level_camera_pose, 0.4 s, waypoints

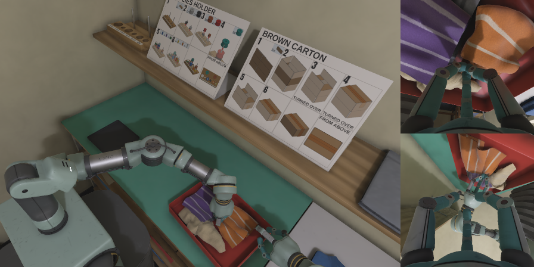R 269 855 372, -36 54 76, -90 1 -43, 35, tips 0 -26 147, 22 13 146, -22 12 146. L 143 997 487, 4 100 -5, 97 -3 24, 0, tips 0 2 147, 7 -4 148, -6 -5 147. Base. Camera 1043, 4 71 70, 100 -6 0
R567714343464554576410501457035t500500500i500500500m500500500 L536749372504600495597497524000t500500500i500500500m500500500 B500500500

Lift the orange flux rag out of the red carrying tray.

R567714343464554576410501456035 L537741372510599489593495536041t500474481i466520469m532521470
